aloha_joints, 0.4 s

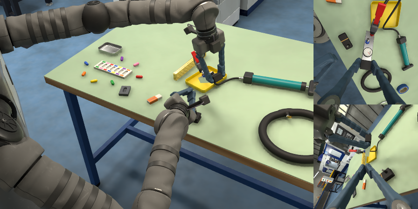R joints 39 35 -55 104 -144 27 -132, 628 3 144, 63 73 -26, 39 -59 -71, 0. L joints 88 -2 -83 33 -130 100 -81, 735 15 174, 16 -6 -98, 98 8 16, 31. Camera 164 -892 915, 28 73 -63, 91 -41 -8
[1.541, -0.039, -1.444, 0.580, -2.276, 1.739, -1.417, 0.25, 0.679, 0.609, -0.963, 1.807, -2.508, 0.479, -2.304, 0.00]

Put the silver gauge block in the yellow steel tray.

[1.537, 0.092, -1.579, 0.770, -2.323, 1.695, -1.784, 0.00, 0.684, 0.644, -0.971, 1.815, -2.466, 0.454, -2.313, 0.00]
